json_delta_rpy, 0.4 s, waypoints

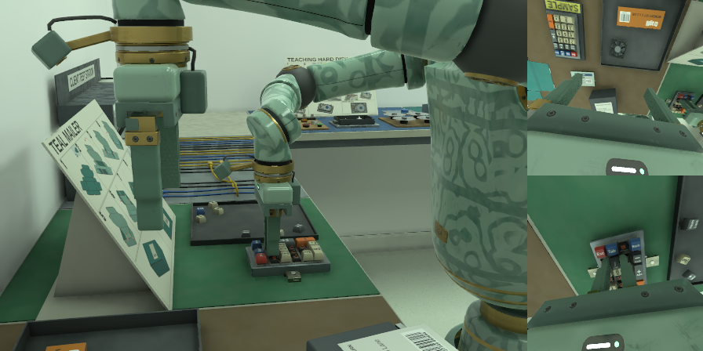R 453 5 41, 2 0 -100, 11 -99 1, 18. L 575 385 257, 0 0 -100, 0 -100 0, 110. Base. Camera 495 866 408, -3 -96 -27, -100 3 0

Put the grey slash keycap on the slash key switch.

{"right": {"position": {"x": -0.8, "y": 0.0, "z": 4.2}, "grip": 0.30}, "left": {"position": {"x": 0.0, "y": -0.2, "z": 0.1}}}
